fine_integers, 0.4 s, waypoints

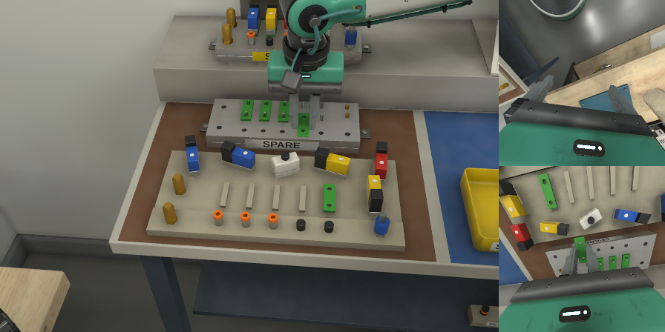R 612 -274 68, 0 1 -100, 82 57 0, 18. L 497 315 220, 0 0 -100, 0 100 0, 110. Base. Camera 226 255 636, 49 -50 -72, -75 -66 -5
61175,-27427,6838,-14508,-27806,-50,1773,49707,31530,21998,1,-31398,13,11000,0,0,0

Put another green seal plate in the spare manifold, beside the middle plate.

65671,-33339,5690,-14533,-27854,-45,0,49717,31532,22004,2,-31405,11,11000,0,1,-1
